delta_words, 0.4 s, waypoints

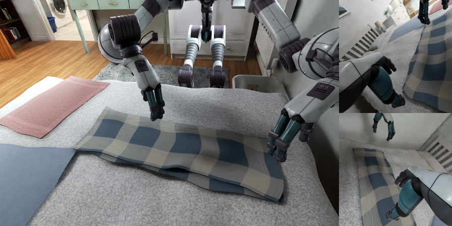R -84 390 523, -2 100 2, 43 3 -90, 90, tips 21 2 153, 30 113 155, 6 113 155. L 285 377 320, -2 99 -14, 87 8 48, 90, tips 21 -2 153, 30 -113 155, 6 -113 154. Camera 544, -3 63 77, 100 5 0

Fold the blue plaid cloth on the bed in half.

R right 151 down 1 near 16 tipaway 1 ccw 27 open 1t500500500i500500500m500500500 L right 5 up 5 near 4 tipnear 4 cw 27 tipright 1t500500500i500500500m500499500
